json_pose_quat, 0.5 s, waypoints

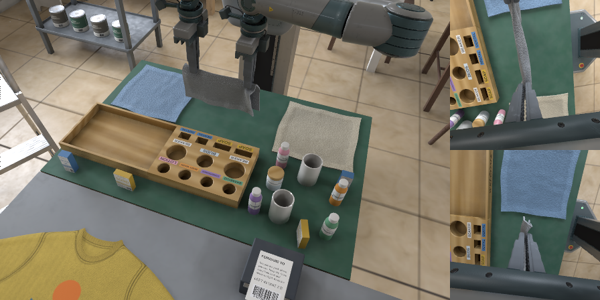R 442 -91 931, -1 0 -100, -100 0 1, 5. L 443 89 931, 0 0 -100, -100 0 0, 5. Camera 1239 329 1579, -61 -24 -76, -38 92 2
{"right": {"position": [0.442, -0.091, 0.931], "rotation": [0.002, 0.707, -0.707, -0.003], "gripper": 0.005}, "left": {"position": [0.443, 0.089, 0.931], "rotation": [0.001, 0.709, -0.706, -0.002], "gripper": 0.005}}

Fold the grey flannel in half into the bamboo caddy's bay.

{"right": {"position": [0.487, -0.157, 0.941], "rotation": [0.003, 0.709, -0.705, -0.002]}, "left": {"position": [0.487, 0.023, 0.942], "rotation": [0.001, 0.712, -0.702, 0.001]}}
